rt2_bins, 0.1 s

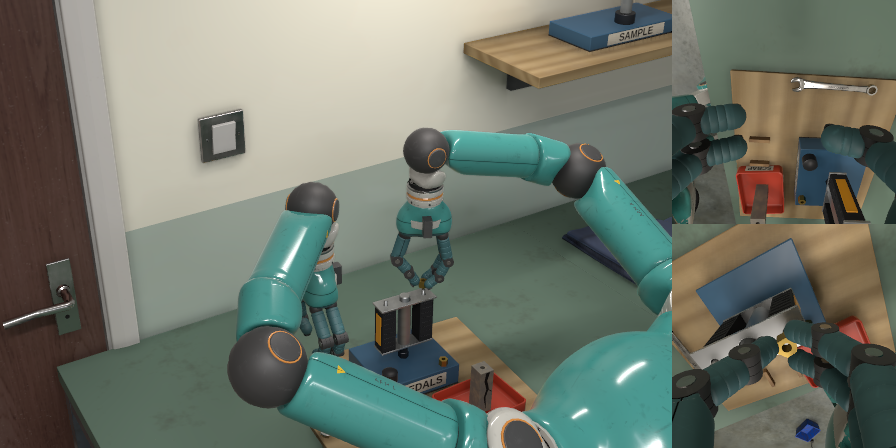R 476 -32 1072, -1 1 -100, -60 -80 0, 4, tips 0 -12 145, 12 8 147, -12 10 146. L 438 233 1082, 0 1 -100, 97 -26 0, 46, tips 0 32 129, 12 -31 131, -12 -31 131. Base. Camera -500 986 1962, 67 -57 -49, -65 -76 -1

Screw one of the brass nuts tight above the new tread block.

0 128 127 127 128 128 128 255 128 128 128 128 128 128 128 128 128 128 128 128 128 128 128 162 128 128 128 128 128 128 128 128 128 128 128 128
